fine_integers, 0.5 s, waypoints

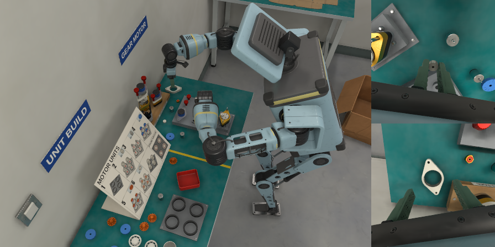R 661 -238 82, -2 0 -100, -14 99 0, 75. L 450 49 62, 0 0 -100, 84 55 0, 17. Base. Camera 364 1060 1395, 11 -60 -79, -99 -13 -4
66094,-23801,8243,2246,-31181,-3,7499,44993,4891,6241,14958,27607,-73,1703,0,0,0

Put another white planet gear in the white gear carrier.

66085,-23811,8247,2244,-31183,-2,7499,37772,1430,12513,17281,26251,-25,1300,1,16,0
